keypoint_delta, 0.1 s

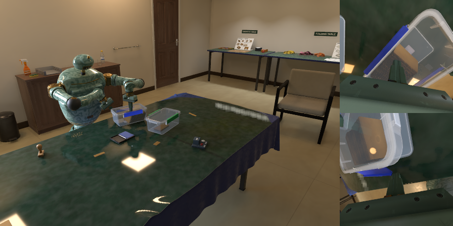R -486 743 1865, 56 83 9, -71 53 -47, 0. L -326 688 1777, 0 100 -1, -89 1 45, 0. Base. Camera 800, -1 38 93, 100 1 0

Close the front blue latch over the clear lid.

R499507503 L501506500494501503502501499 B500500500
